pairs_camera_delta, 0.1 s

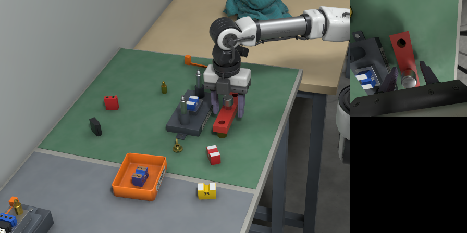R 139 -17 1514, 9 81 59, 94 13 -32, 56. Base. Camera 932, -8 -80 -59

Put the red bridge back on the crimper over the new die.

grip=-40 | base forward=+0 left=+0 turn_left=+0.0
